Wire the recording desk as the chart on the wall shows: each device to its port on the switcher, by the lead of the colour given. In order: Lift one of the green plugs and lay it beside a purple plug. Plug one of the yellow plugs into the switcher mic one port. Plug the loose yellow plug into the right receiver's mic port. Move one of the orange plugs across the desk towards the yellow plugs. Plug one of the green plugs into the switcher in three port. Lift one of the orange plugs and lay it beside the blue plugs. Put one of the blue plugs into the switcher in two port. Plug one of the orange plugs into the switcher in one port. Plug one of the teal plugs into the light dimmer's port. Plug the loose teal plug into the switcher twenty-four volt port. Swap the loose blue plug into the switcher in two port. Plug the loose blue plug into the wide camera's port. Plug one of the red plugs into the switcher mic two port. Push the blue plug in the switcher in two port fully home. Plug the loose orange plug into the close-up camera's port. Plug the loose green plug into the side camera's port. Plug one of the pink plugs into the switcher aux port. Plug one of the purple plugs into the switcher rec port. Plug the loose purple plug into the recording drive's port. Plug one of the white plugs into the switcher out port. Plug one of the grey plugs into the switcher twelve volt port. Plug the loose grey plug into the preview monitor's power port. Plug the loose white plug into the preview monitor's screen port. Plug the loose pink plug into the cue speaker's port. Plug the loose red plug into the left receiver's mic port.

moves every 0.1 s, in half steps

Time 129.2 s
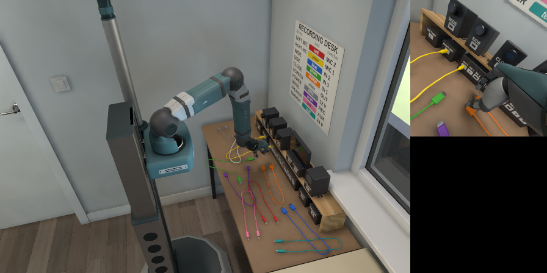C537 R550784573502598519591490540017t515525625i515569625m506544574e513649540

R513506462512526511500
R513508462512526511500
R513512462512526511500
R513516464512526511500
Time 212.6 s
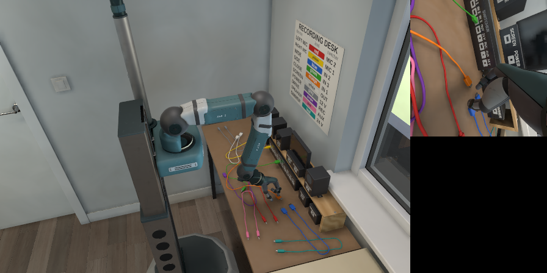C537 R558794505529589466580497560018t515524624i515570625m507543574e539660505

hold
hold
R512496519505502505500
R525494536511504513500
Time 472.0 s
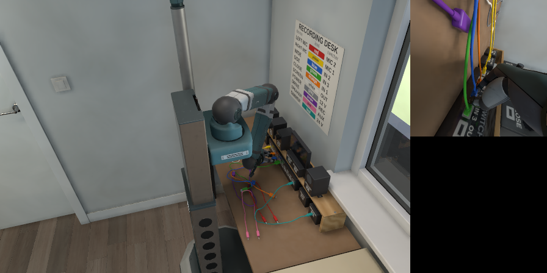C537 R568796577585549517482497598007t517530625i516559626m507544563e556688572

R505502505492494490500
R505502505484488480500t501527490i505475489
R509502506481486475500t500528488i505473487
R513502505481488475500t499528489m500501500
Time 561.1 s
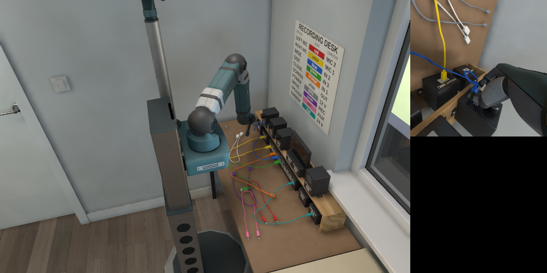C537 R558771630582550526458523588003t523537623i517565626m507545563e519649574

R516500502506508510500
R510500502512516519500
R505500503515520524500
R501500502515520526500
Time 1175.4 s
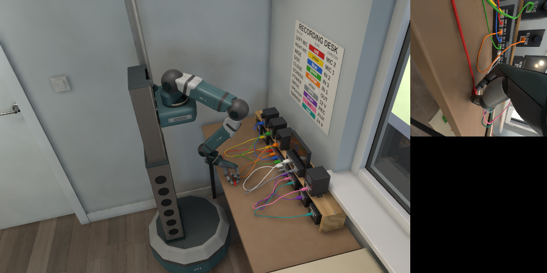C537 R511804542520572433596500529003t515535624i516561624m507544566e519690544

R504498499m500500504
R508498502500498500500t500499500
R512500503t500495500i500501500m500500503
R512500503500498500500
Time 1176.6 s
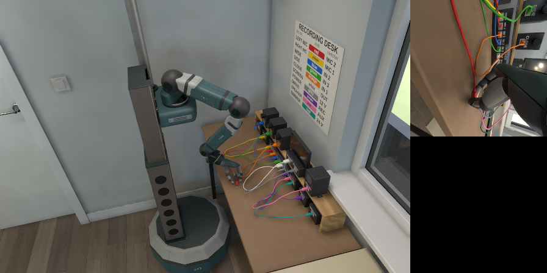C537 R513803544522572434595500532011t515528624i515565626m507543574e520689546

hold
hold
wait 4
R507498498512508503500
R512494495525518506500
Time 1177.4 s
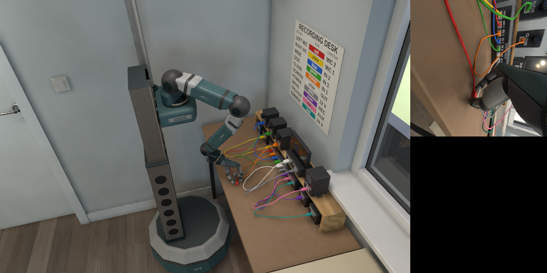C537 R514803544519576438596499528011t515528624i515565626m507543574e520687546

R510494494531522507500
R505496495531524507500
R503496495528526505500
R503498495526526504500
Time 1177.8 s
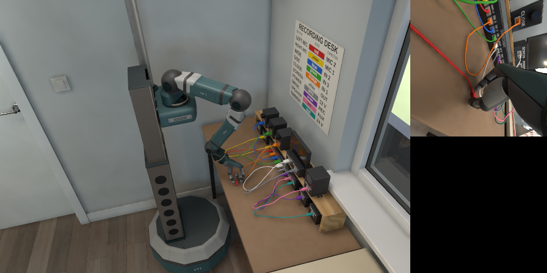C537 R515803543505588453599499510011t515528624i515565626m507543574e521677543

R503500497526526502500
R503502497524526502500
R500502498516518502500
hold
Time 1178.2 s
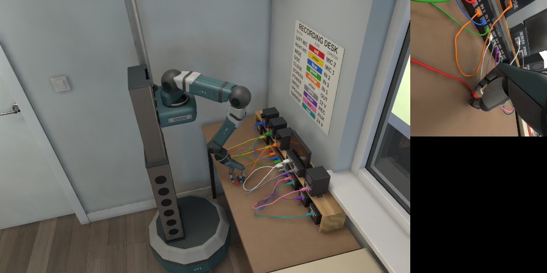C537 R515803543498594466600500495011t514528624i515565626m507543574e521672541

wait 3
Ri501500499
hold
hold
Rt501500500
Rt501503500i500499500
R500504498t501507498i500495499m500500498
Rt501510498i500492499m500500497
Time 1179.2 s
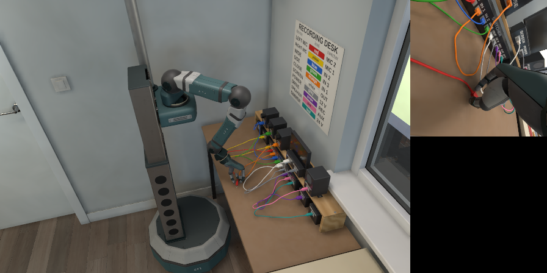C537 R515803543498594466600500495006t515532624i516563624m507543573e521672541

R501506496t501507498i501494499m500500497
Rt500502500i500497500m500500497
Rt500496501i500504501m500500497
R498506500500500500500t500499500i500501500m500500497
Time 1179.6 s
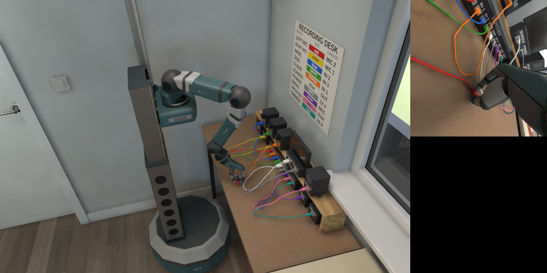C537 R515803543498594466600500494003t515534623i516560624m507543569e520672541

Rt500502500i500499500m500500497
Rt500503500i500498500m500500497
hold
Rt501503499i501497499m500501498
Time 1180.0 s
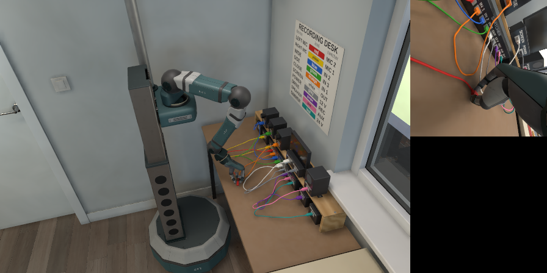C537 R515803543498594466600500494002t515535623i516560624m507544566e520672541

Rt501504499
hold
hold
R500506500492490500500
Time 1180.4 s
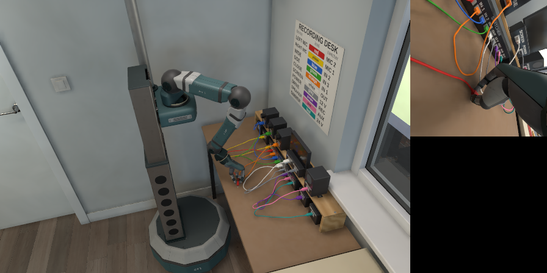C537 R515803542498594466600500495001t515536623i516560624m507545565e520672541

R500506502484480500500
R501508504479476501500
R501508504478476499500
R501508504476476498500
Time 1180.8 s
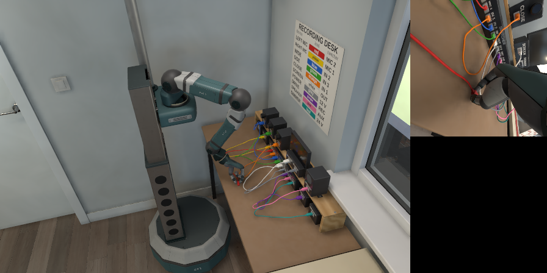C537 R515803543506588452599500511001t515536623i516560624m507544565e521676543

R501508504476478496500
R501508504476478496500
R501508504476478496500
R501508504475480494500
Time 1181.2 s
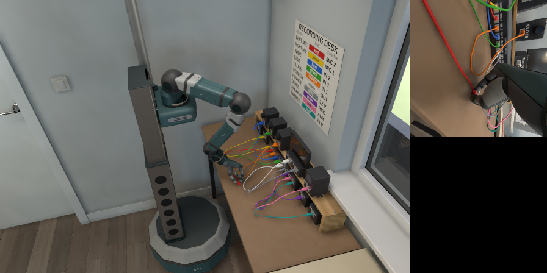C537 R516803543516578440597500526001t515536623i516559624m507544565e521682545

R499508504475482492500
R499508504484488496500
hold
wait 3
Rt502508497i500495499
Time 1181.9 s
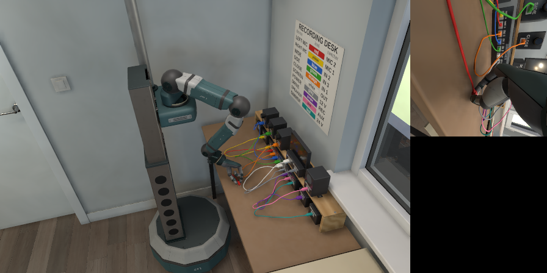C537 R516804543522572434595500532001t515535623i516559624m507544565e520688547

Rt503513496i501491498m500500499
Rm500500498
Ri502490497
Rt503513496
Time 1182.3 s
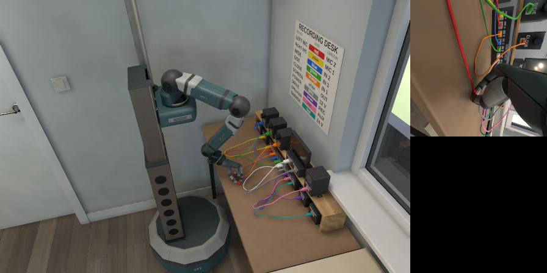C537 R516804543522572435595500532000t515536623i516558624m507544563e520688547

hold
hold
R501482502
R502458509500496500500
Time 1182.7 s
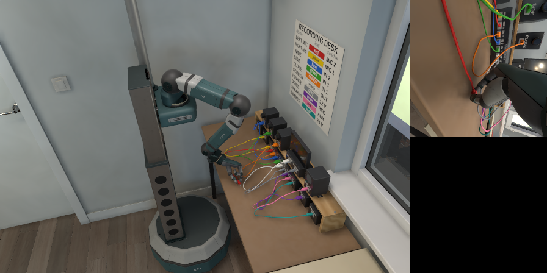C537 R516801544522572435595500532000t516537623i516559624m507544563e521686547

R504438528498488500500t502510496i501491497m500501499
R503432548498480501500t501508497i500493498
R503446566499474506500t501510497i501491497
R502464579498468508500t501512496i501489496
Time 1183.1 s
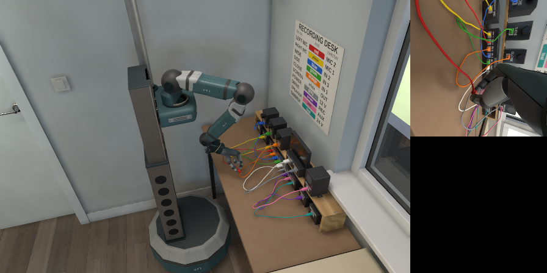C537 R517789555530573438589503546000t516537623i516559624m507545562e526676555

R498478584496464507500i502488496
R496486585496462507500t501513496
R496488583496462507500
R496488583496462509500
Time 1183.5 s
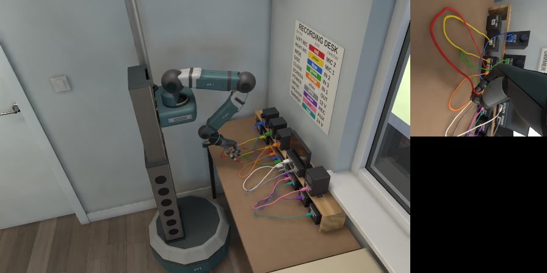C537 R516786570541573445575508566000t515537623i516559625m507545562e530672575

R496490583496462509500t502510497i502490497
R497490582496464507500t501508497i501491497
R497492582496464507500t501507498i501493498
R496492583497464505500t501504499i501496499
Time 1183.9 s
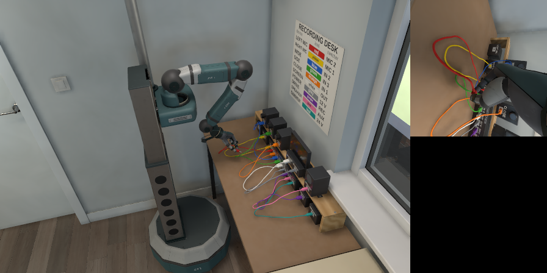C537 R516784590551574456551515585001t515537624i516559625m507545562e529667596

R498494586497464503500t501505498i501495498
R499498590500466502500t501505499i501496499m500500501
R501502591502468500500i500495499
R499504588502472499500t501506498i501494498
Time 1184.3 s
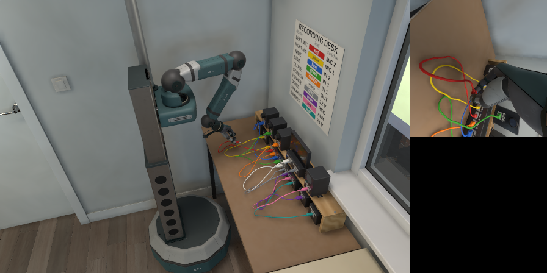C537 R517783608560574469529516594001t515537624i516560625m507545563e523662615

R500506584505476497500t501508498i501492498
R501510582507478498500t501506498i501494498
R501512581509482496500i500495499
R502512579509484496500
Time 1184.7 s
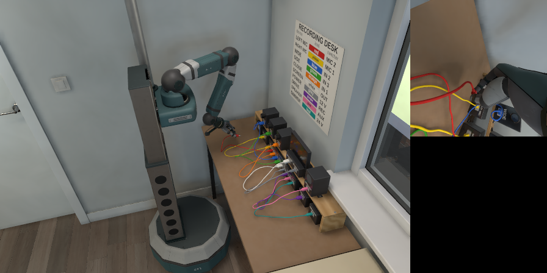C537 R517785626566573482515511598001t515537624i516560625m507545563e515662629

R502514577509484496500i501494498
R502514577511486496500t501505498i501494498
R503514575511488496500i501493498
R507514572509490498500t501508498i501492498
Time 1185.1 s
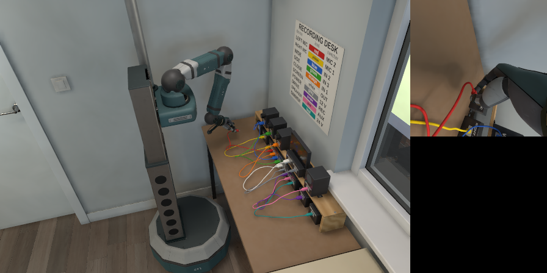C537 R519788642569572493506504600001t515536624i516559625m507545563e508664638

R514516563509492498500t501506499i501495499
R522516555t501507498i501494498
R527514543t501509497i501492497
R531514534502500500500t501507498i501493498
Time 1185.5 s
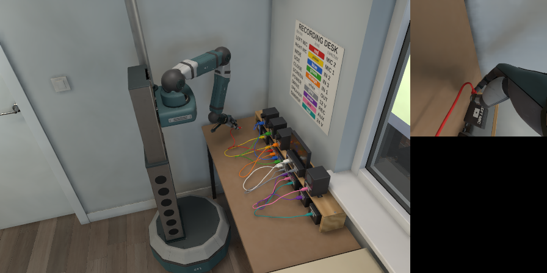C537 R524792652569572497503501600000t515537624i516559625m507545563e505665641

R532514528502502500500t500505498i500495498m500500499
R533514524
R530512522500502500500m500499500
R527510517i501495499
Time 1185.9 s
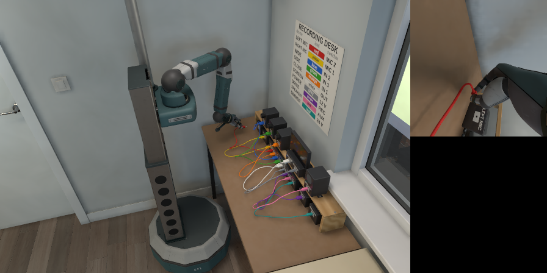C537 R531795657569572496505500600001t515536624i516559625m507545563e506667640

R516506510
hold
hold
hold
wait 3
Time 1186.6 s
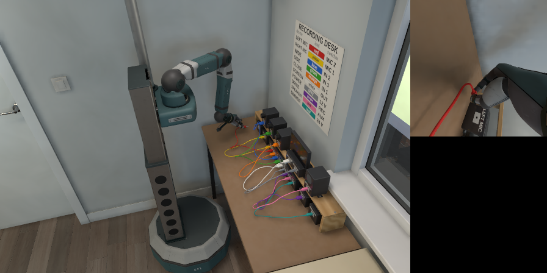C537 R532795658569572496505500600001t514536624i516559625m507544563e506667640

R508500494488496499500
R515500489475490500500t502506498
R520498486469486501500t502507498i500494498
R520498484469486501500
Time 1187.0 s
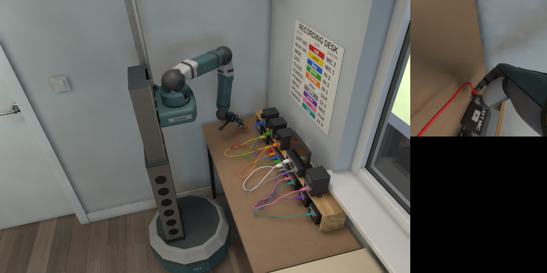C537 R535795656570571490499515599000t515537623i516559625m507544563e507663639

R520500484468484503500t502508498i501492497
R520498484468484503500t502510497i502491497
R520498484470484505500t502511497i502490497
R522498485472484506500t502513496i502488496m499501500
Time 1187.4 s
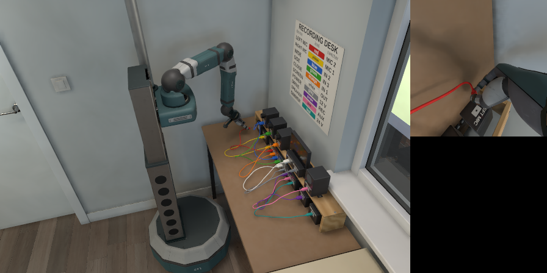C537 R539795653570569483487536592000t515537624i516559625m507544563e509658636

R531500491479486503500t502514495i502487495
R537500499485492503500t501511496i501489496
R527500500t501506498i500493498
Rt501505499i500495499
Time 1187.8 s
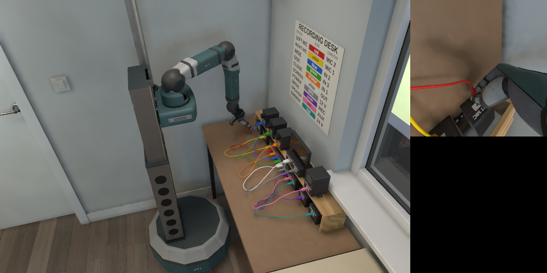C537 R545795652570568480480546586000t515537624i516559625m506545563e510656634

R500500500500500500500
hold
R500500500i501494498
hold
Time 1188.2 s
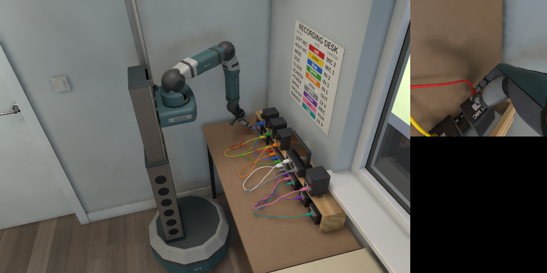C537 R545795652570568480480546586001t515537624i516560625m506545563e510656634

hold
hold
R510500500
R518502502
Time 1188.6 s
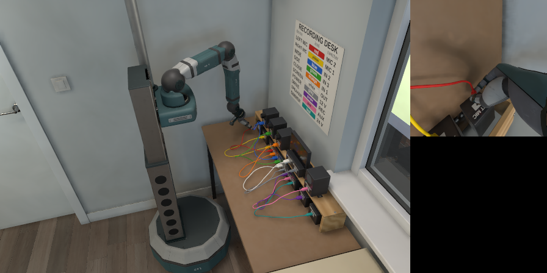C537 R546795652570568480480546586001t515536624i516559625m506545563e511656634

R514502501500502500500
hold
hold
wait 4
R501500502
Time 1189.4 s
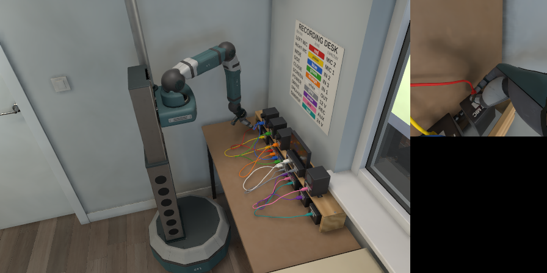C537 R548795652570568479481546586001t515536624i516559625m506545563e511656633

R503502505t501505498i501495498m500499501
R505502503
R506500501
R506498501i500496499m500500501
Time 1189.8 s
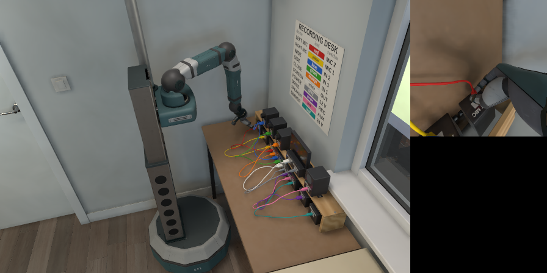C537 R548796653570568479481546586001t515536624i516559625m506544564e511657633

R506500501
hold
hold
Ri501494498
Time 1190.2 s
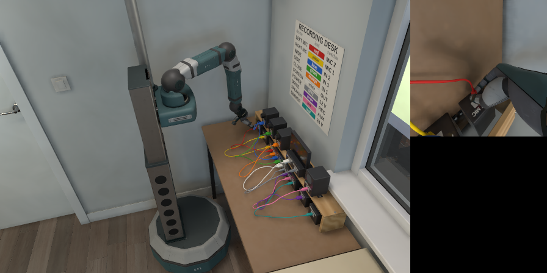C537 R549796653570568479481547586000t516537624i516560625m506544564e511657633

Rt500507498i501492498
Rt500508498i501491498m500500499
Rt500509497i502490497
Rt500511496i502489496m500501499
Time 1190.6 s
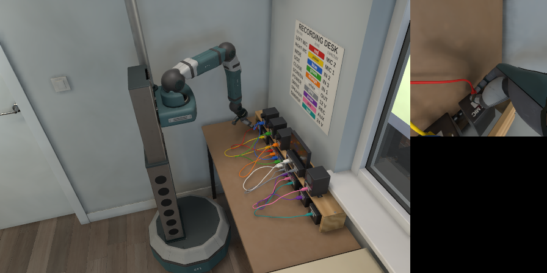C537 R549796653570568479481546586000t516537624i516559625m506544564e511657633

Ri502489496
Rt500510497i501491497
Rt500508498i501493498
Rt500511496i501490496
R504500501t501514495i502487495
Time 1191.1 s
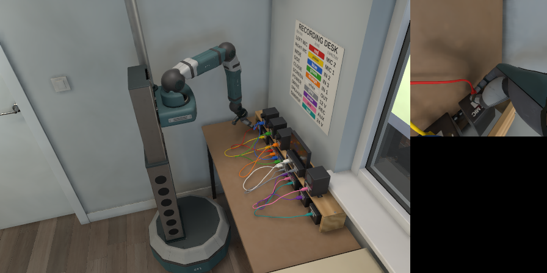C537 R549796653570568479481546586000t516537624i516559625m506545563e511657633

hold
R504500501i502486495
hold
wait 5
R504498501t500516494i503484494
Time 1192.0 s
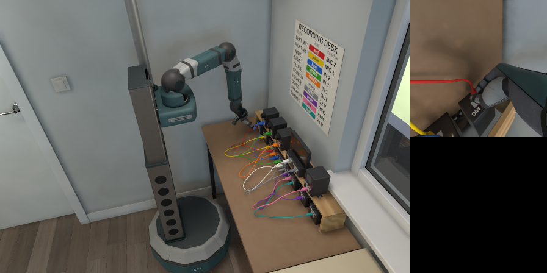C537 R549796653570568479481547586000t516537624i516559625m506545563e511657633

R506496499t500517493i503483493
R508496500
R508498502
Rt501517494
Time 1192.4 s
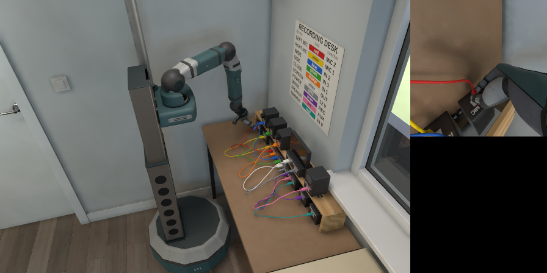C537 R550795653570568479481547586000t515537623i516558625m506545563e511656633

hold
hold
hold
hold
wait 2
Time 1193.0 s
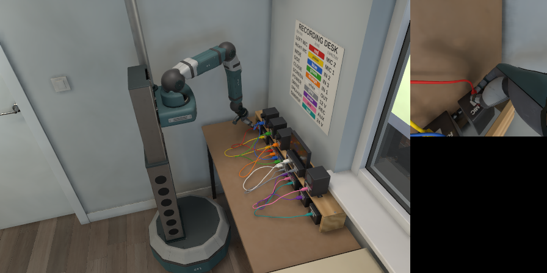C537 R550795653570568479481547586000t515537624i516558625m506545563e511656633

R504500499t502522491i504479491
R506500499t502523490i504477490
R508500500495490495500
R513502499488478491500
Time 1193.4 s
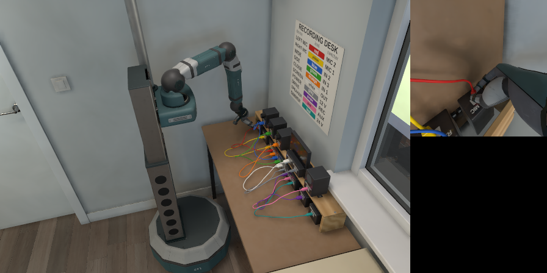C537 R551795653571567479479548585000t516538623i518558625m506545563e512656633

R515502499484474488500
R516500502485472486500
R520500503487472487500
R524500504487474487500
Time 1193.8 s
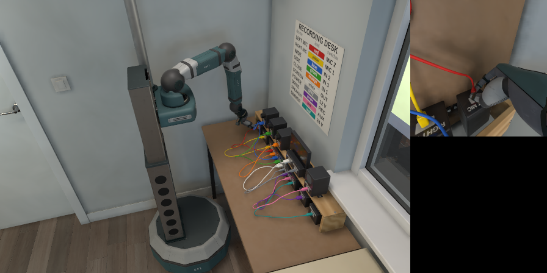C537 R551795652580558489466560572000t518540623i519560625m506545563e512657633

R523498506492484492500
R521498507499496496500
R517500508508510502500
R513500507515522508500
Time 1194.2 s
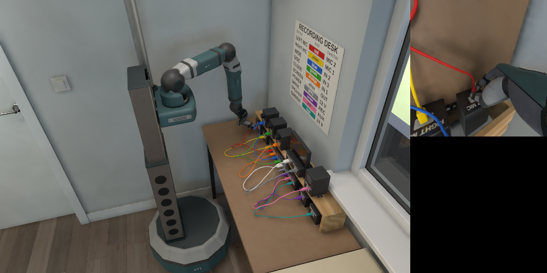C537 R552795652580559488467560573000t519541622i519561626m506545563e512657632

R509500506518530511500
R507500506518530510500
R509500506516528510500
R509500506512524509500t501520492
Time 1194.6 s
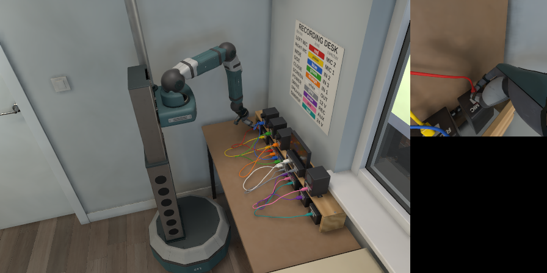C537 R552795653572567479479549585000t517541622i519561626m506545563e512657632

R507500504509514506500
R507502504504506501500
hold
hold
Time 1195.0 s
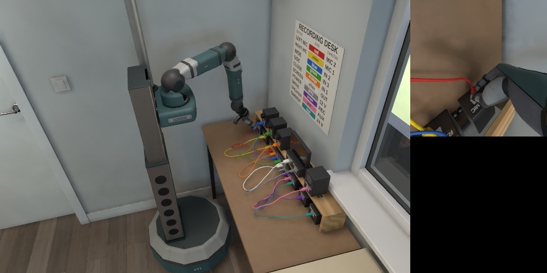C537 R551795653570568478482547587000t517540623i519560625m506545563e512656632

Rt502522490i501476489
hold
hold
hold
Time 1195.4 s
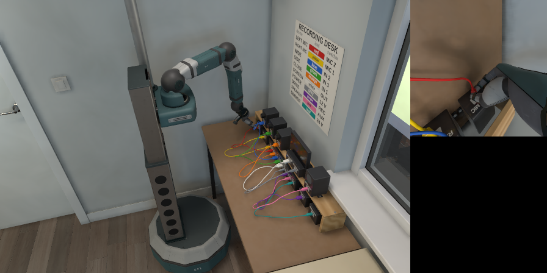C537 R551795653570568478482547587000t517540623i518560625m506545563e512657632

R503500503t502519492i502479491
R501500502t501517493i501481492
Rt502516494i501482493
R502502500t502515494i501483493
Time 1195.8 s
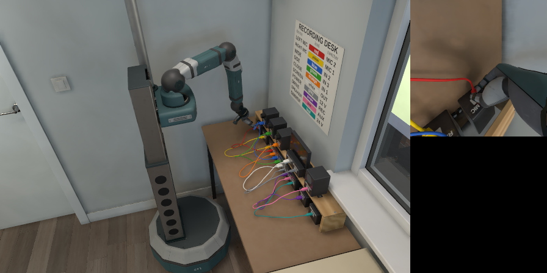C537 R551795653570568478482546587000t517539623i517560625m506545563e512656632

Rt502514494i502484494
R502502500500500500500i501485495
Rt501514495
Ri502486495
hold
Ri502487495
Rt501511496i502490497
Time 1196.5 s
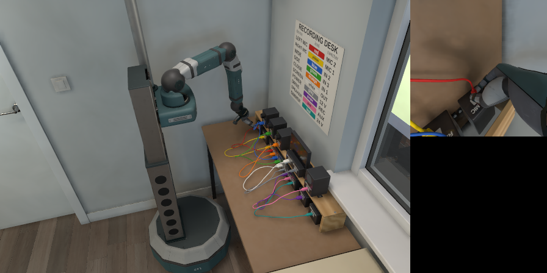C537 R551795653570568478481546587000t517538624i516560625m506545563e512657632

Rt500504499i500497499
Rt500499500i500501500
Rt500497500i499503500
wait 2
R498498500i500499500
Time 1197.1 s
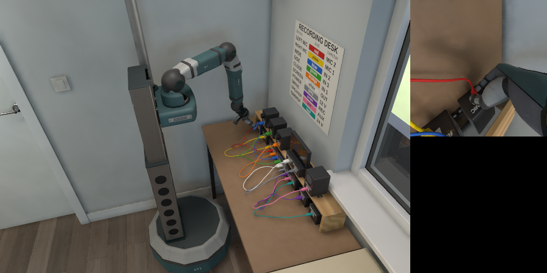C537 R552795653570568478482546587004t517535624i515563625m506545563e512657632

R493488502500498500500i500499500
R486476507500496500500
R476468513500494500500t499498500m500500502
R471466518500492500500t499497501m500499506
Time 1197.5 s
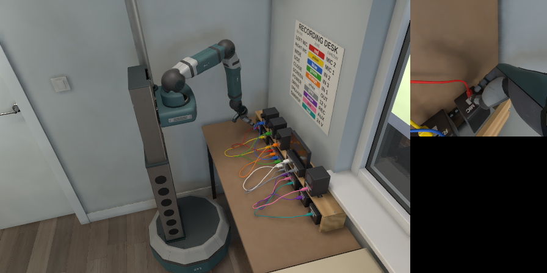C537 R549791655570568480479546586004t517535624i515562625m506545563e510652634

R481478512t499497501i500501500m500499504
Rm500499507
R500500500t499499500
Rt499499500m500500505
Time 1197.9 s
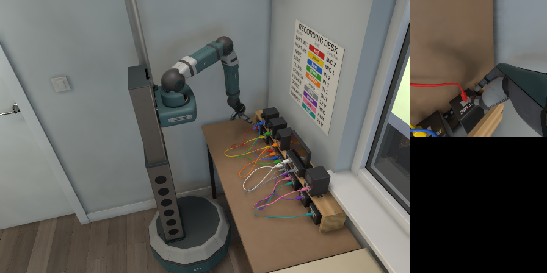C537 R546788656571568482477547586007t516532625i515563625m506543571e508649635

hold
Rm500500502
hold
hold
R508518494500502500500t500499500
